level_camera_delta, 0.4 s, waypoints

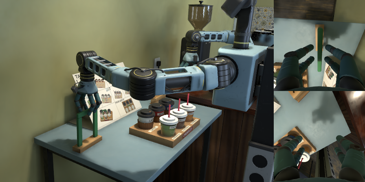R 315 387 1578, -1 100 -1, 92 1 38, 86, tips 18 -51 131, 19 51 131, -19 51 131, -19 -51 131. L -194 445 1128, 0 100 0, -86 0 50, 28, tips 19 22 131, 19 -22 131, -19 -22 131, -19 22 131. Base. Camera 612, 1 30 95, 100 -4 0

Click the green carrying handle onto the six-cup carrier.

R501500505501500499500t500500500i500500500m500500500r500500500 L499500499500500500499t500500499i500500500m500500500r500500500 B500500500
